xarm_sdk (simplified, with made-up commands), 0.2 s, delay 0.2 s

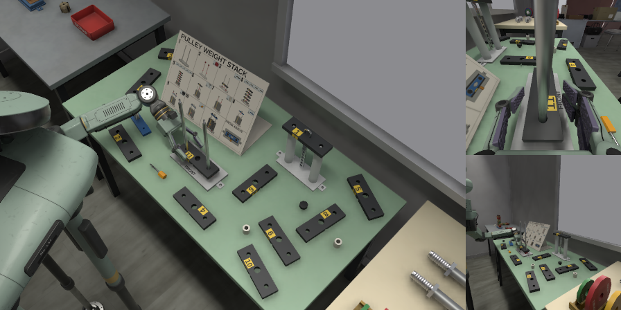R 608 -183 71, -39 -82 -42, -91 42 1, 69. Base. Camera -229 -683 1418, 53 22 -82, 36 -93 -1
arm.set_servo_cartesian([607.7, -182.6, 70.5, 178.2, -65.1, -113.4])
arm.set_gripper_position(488)
base.move(0.0, 0.0, 0.0)

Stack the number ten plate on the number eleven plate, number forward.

arm.set_servo_cartesian([608.6, -113.9, 109.9, 178.2, -66.3, -113.4])
arm.set_gripper_position(529)
base.move(-0.1, -0.2, 0.0)
